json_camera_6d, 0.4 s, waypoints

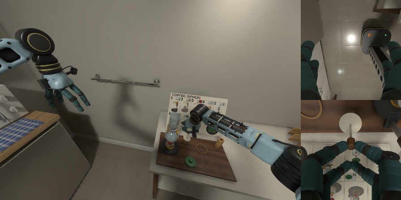R 256 193 666, 7 60 80, -98 -11 17, 8, tips 19 -11 130, 19 13 131, -19 5 128, -19 -5 128. L -330 16 412, 0 83 56, 98 11 -16, 112, tips 19 66 131, 19 -66 131, -19 -66 131, -19 66 131. Base. Camera 1473, 0 -83 -56
{"right": {"position": [0.256, 0.193, 0.666], "rotation": [-0.192, 0.794, -0.577, -0.979, -0.113, 0.171], "gripper": 0.008, "thumb": [0.019, -0.011, 0.130], "index": [0.019, 0.013, 0.131], "middle": [-0.019, 0.005, 0.128], "ring": [-0.019, -0.005, 0.128]}, "left": {"position": [-0.330, 0.016, 0.412], "rotation": [0.195, -0.545, 0.815, 0.981, 0.107, -0.163], "gripper": 0.112, "thumb": [0.019, 0.066, 0.131], "index": [0.019, -0.066, 0.131], "middle": [-0.019, -0.066, 0.131], "ring": [-0.019, 0.066, 0.131]}, "base": [0.000, 0.000, 0.000]}

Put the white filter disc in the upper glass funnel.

{"right": {"position": [0.256, 0.187, 0.661], "rotation": [-0.193, 0.794, -0.576, -0.979, -0.113, 0.171], "gripper": 0.000, "thumb": [0.018, 0.003, 0.124], "index": [0.019, -0.011, 0.119], "middle": [-0.019, -0.009, 0.120], "ring": [-0.019, 0.010, 0.120]}, "left": {"position": [-0.330, 0.016, 0.412], "rotation": [0.195, -0.546, 0.815, 0.981, 0.108, -0.163], "gripper": 0.112, "thumb": [0.019, 0.066, 0.131], "index": [0.019, -0.066, 0.131], "middle": [-0.019, -0.066, 0.131], "ring": [-0.019, 0.066, 0.131]}, "base": [0.000, 0.000, 0.000]}
